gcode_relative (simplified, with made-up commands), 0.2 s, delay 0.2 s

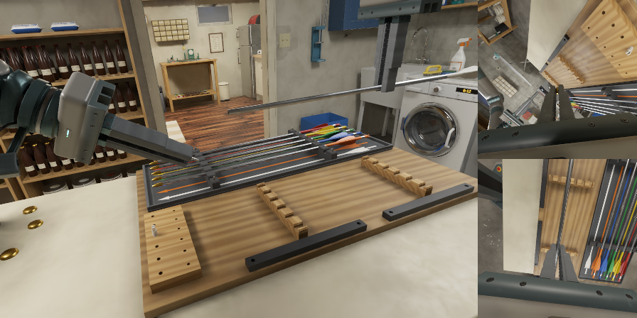R 500 -393 266, 0 0 -100, 98 -21 0, 8. L 579 4 210, -21 -83 -52, 66 27 -70, 7. Base. Camera 202 128 373, 78 -47 -42, -54 -84 -7

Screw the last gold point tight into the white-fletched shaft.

T1 G91 G1 X0.1 Y-0.4 Z0.3 A0.0 B0.0 C0.0 S0.0
T2 G91 G1 X1.6 Y-2.3 Z16.1 A-2.0 B18.4 C4.2 S0.0
